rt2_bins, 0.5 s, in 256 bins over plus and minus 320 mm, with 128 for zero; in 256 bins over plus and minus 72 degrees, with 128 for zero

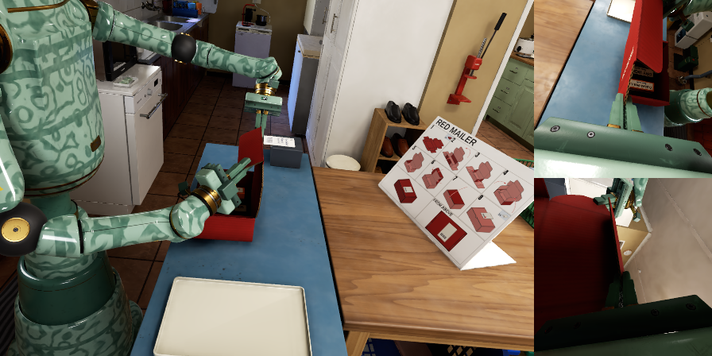R 535 -97 211, 60 73 34, -50 1 87, 3. L 571 153 184, -4 -66 -75, -100 2 4, 2. Base. Camera 522 -878 628, 8 86 -50, 99 -2 12

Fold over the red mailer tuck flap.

0 128 128 129 128 135 126 255 128 128 128 128 128 128 255 128 128 128
